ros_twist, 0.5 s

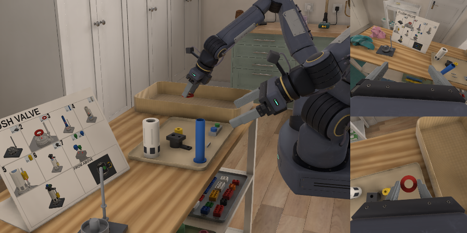R 528 -247 159, 48 -17 -86, -34 -94 0, 46. L 297 357 301, 85 -5 -52, -1 -100 8, 110. Base. Camera 234 1397 670, 20 -92 -35, -98 -20 -1

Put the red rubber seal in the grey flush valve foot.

right_twist: {linear: {x: -0.043, y: 0.020, z: 0.044}, angular: {x: 0.00, y: 0.00, z: 0.00}}
right_gripper: {position: 0.036}
left_twist: {linear: {x: 0.000, y: 0.000, z: 0.000}, angular: {x: 0.00, y: 0.00, z: 0.00}}
left_gripper: {position: 0.110}
cmd_vel: {linear: {x: 0.000, y: 0.000}, angular: {z: 0.000}}
